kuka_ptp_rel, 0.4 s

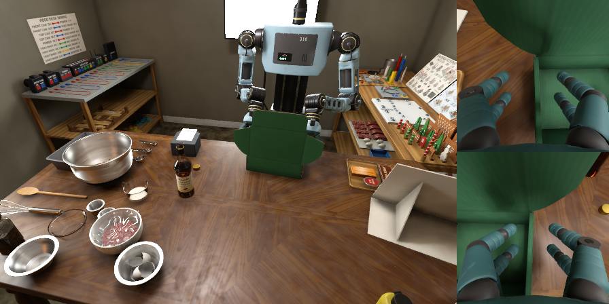R joints -1 4 -23 115 -11 -74 111, 506 -120 997, 66 3 -75, 4 -100 -1, 46, tips 19 -31 131, 19 31 131, -19 31 131, -19 -31 131. L joints 6 17 -32 114 -3 -77 125, 504 123 988, 63 -2 -77, -3 -100 1, 70, tips 19 43 131, 19 -43 131, -19 -43 131, -19 43 131. Torso joints 857. Base. Camera 1423 59 1581, -79 -24 -56, -29 96 -1

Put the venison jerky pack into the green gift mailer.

R: PTP_REL {A1 0.65, A2 17.72, A3 13.23, A4 0.76, A5 45.50, A6 17.54, A7 -28.66}
R: GRIP(45.5)
L: PTP_REL {A1 5.49, A2 12.89, A3 13.03, A4 -1.44, A5 33.86, A6 -9.56, A7 -26.60}
L: GRIP(70.0)
